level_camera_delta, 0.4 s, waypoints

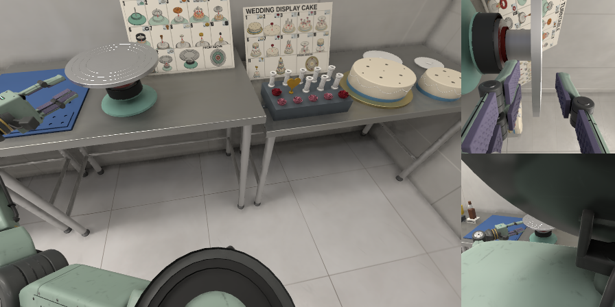R -467 335 518, 52 -1 86, -1 -100 -1, 36. Base. Head -10 50. Camera 484, 0 77 64, 100 0 0

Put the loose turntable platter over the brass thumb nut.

R476501461500501500500 B500500500 E500499
